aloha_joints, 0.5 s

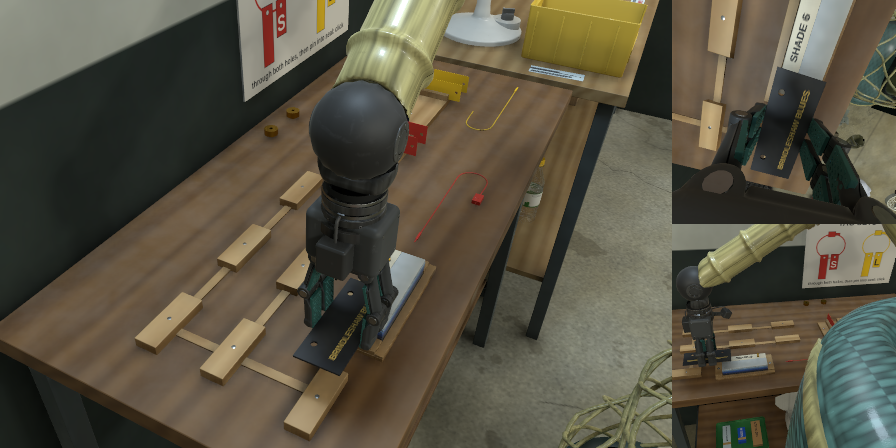R joints 120 -8 64 99 -62 -59 2, 541 306 77, 1 0 -100, -100 0 -1, 55. Torso joints 556. Camera 340 752 580, 35 -71 -61, -89 -46 3
[2.091, -0.144, 1.112, 1.729, -1.074, -1.022, 0.035, 0.49, 0.556]

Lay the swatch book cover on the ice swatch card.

[2.127, 0.014, 1.053, 1.918, -1.121, -0.970, 0.036, 0.39, 0.555]
